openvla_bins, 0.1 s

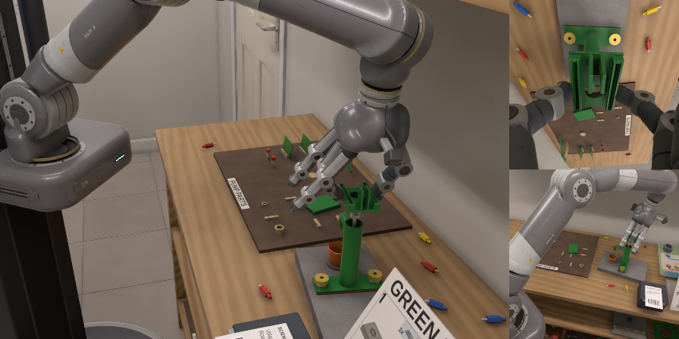R 172 32 890, -4 77 63, -100 2 -10, 44, tips 0 -35 175, 30 106 172, 0 33 177, -30 102 173. Camera 675, 0 -89 -46

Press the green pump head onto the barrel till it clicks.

128 128 128 128 128 128 49 128 128 128 128 128 128 128 128 128 128 128 128
